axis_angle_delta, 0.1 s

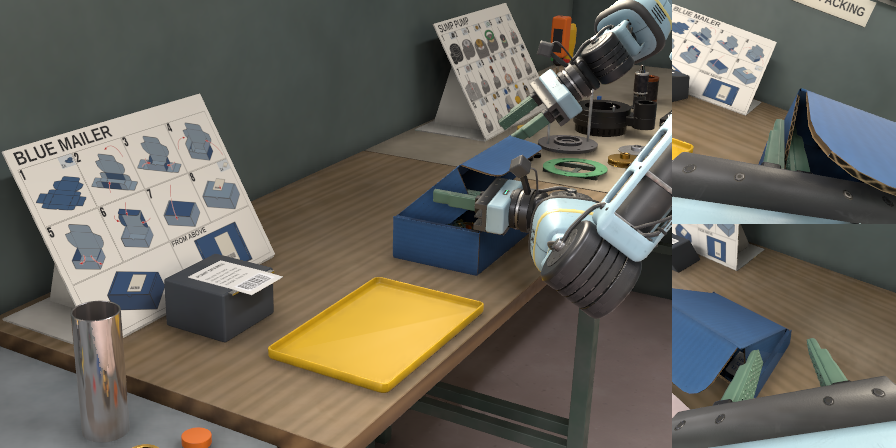R 510 -101 956, 66 40 -63, 63 -75 18, 57. L 518 158 903, 99 12 3, 11 -99 10, 2. Base. Camera -187 1602 1436, 50 -79 -34, -85 -53 0

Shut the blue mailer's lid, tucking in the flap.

right position: -0.2 0.7 0.8; rotation: -0.45 0.64 0.62 9.8
left position: 0.1 0.1 -0.3; rotation: -0.49 0.87 0.00 0.5; gripper: 0.0
base: 0.0 0.0 0.0
